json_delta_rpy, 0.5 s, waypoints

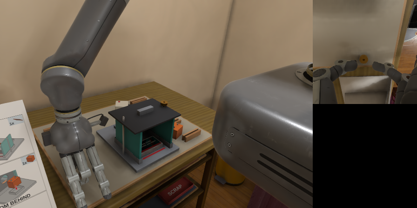R 493 238 44, -3 0 -100, -100 0 3, 35, tips 0 -30 158, 30 124 157, 0 28 160, -30 123 158. Base. Camera 19 363 504, 69 -57 -45, -61 -79 7

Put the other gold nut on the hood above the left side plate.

{"arm": {"position": {"x": 0.0, "y": 0.0, "z": -30.0}, "rotation": {"roll": 0.0, "pitch": 0.1, "yaw": 0.0}, "thumb": {"thumb_x": 0.0, "thumb_y": 0.5, "thumb_z": -0.7}, "index": {"index_x": 0.0, "index_y": -0.6, "index_z": 0.8}, "middle": {"middle_x": 0.0, "middle_y": 0.1, "middle_z": -0.1}, "ring": {"ring_x": 0.0, "ring_y": 1.6, "ring_z": -1.5}}, "base": {"forward": 0.6, "left": 0.0, "turn_left": 0.0}}
